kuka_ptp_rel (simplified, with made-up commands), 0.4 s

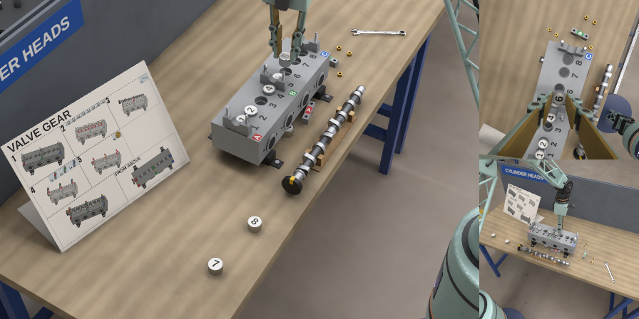R joints 20 31 102 0 47 62, 733 -256 205, -1 0 -100, -99 -14 0, 33. Torso joints 120. Camera 59 1106 1438, 35 -58 -74, -86 -51 0

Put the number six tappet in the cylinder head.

PTP_REL {A1 0.62, A2 2.16, A3 0.45, A4 -0.09, A5 -2.59, A6 6.33}
GRIP(25.1)
